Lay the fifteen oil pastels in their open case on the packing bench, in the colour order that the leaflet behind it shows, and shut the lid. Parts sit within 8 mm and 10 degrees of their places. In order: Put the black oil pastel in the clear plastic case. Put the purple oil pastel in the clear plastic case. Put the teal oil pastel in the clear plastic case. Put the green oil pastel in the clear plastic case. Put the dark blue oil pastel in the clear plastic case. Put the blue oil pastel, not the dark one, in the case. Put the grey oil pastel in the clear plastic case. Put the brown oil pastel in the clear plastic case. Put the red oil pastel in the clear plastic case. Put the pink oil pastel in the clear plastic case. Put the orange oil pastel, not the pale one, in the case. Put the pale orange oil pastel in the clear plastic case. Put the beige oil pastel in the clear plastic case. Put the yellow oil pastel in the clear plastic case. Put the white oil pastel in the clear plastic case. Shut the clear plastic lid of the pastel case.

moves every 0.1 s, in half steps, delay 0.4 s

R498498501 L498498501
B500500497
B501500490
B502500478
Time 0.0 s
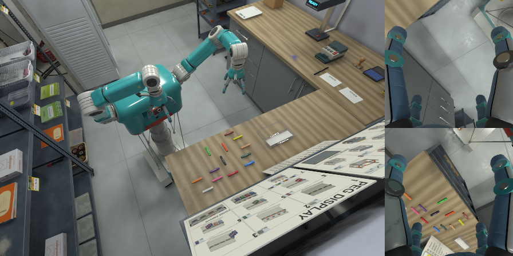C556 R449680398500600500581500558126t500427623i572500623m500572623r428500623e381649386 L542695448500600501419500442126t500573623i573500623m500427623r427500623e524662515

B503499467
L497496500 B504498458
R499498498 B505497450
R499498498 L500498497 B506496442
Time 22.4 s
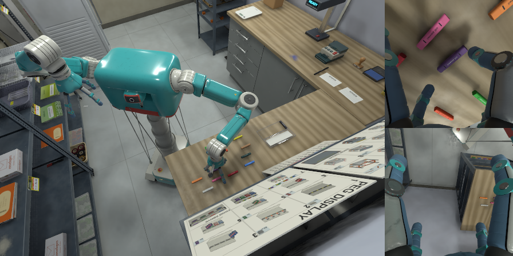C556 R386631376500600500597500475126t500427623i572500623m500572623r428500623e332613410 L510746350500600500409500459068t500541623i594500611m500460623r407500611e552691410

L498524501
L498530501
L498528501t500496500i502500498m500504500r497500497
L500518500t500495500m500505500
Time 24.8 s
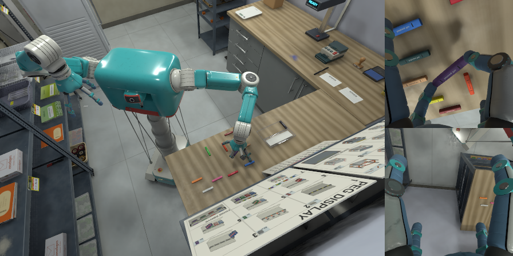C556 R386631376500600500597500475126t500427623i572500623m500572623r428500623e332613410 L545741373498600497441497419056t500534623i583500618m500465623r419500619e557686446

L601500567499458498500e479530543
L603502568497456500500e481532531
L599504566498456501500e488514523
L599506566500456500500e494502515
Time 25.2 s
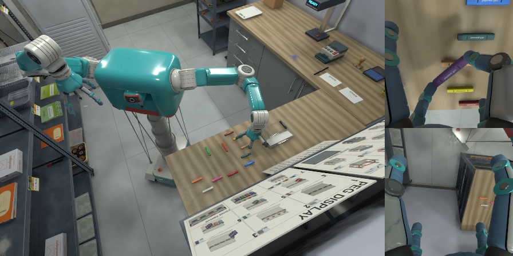C556 R386631376500600500597500475126t500427623i572500623m500572623r428500623e332613410 L567741387499600496471496405056t500534623i580500620m500465623r420500620e554687461

L600508565499456498500
L600510565499458498500
L593508563499460498500
L583508556499464498500
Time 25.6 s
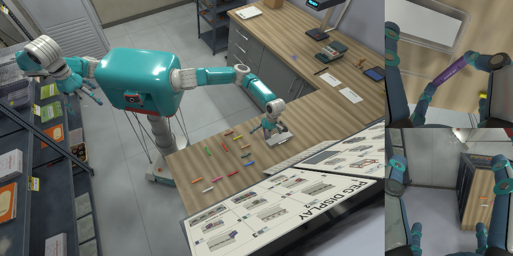C556 R386631376500600500597500475126t500427623i572500623m500572623r428500623e332613410 L589742401500600495504495400056t500534623i580500620m500465623r421500620e552691466

L561506540499474498500
L537504524499484498500
L518500509
L505498503502498499500
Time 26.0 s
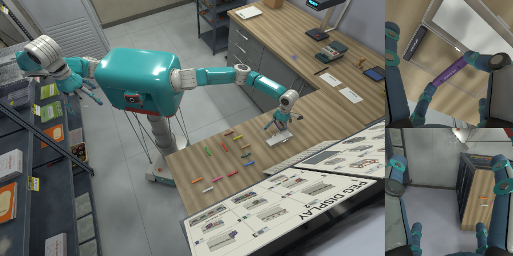C556 R386631376500600500597500475126t500427623i572500623m500572623r428500623e332613410 L610745414502600493533493406056t500534623i580500620m500465623r421500620e553690464

hold
hold
L501512502
L503526503500498500500
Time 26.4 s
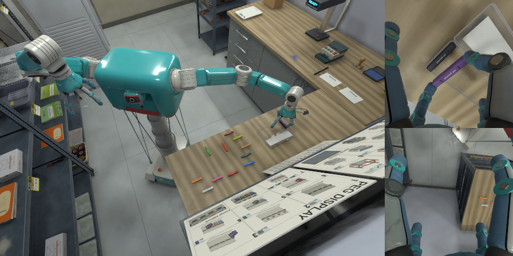C556 R386631376500600500597500475126t500427623i572500623m500572623r428500623e332613410 L615745417503600493540493409056t500534623i580500620m500465623r421500620e553690462

L503526503
L501518502
L500510503
L500504503501500502500
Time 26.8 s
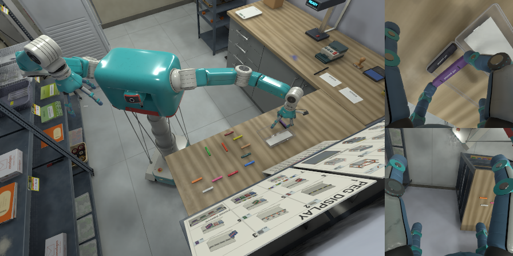C556 R386631376500600500597500475126t500427623i572500623m500572623r428500623e332613410 L615748418503600494540493409056t500534623i580500620m500465623r421500620e553691461

L500502503505500503500
L500500500509500505500t500496499m500507498
L502500499508500504500t500499500m500503500
Lt500501500m500499500
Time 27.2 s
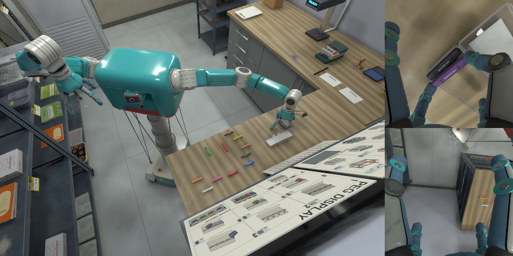C556 R386631376500600500597500475126t500427623i572500623m500572623r428500623e332613410 L616751418502600494541494409056t500534623i580500620m500465623r421500620e553692460

Lt500502500m500498500
Lt500503500m500496500
hold
Li504500498r496500498
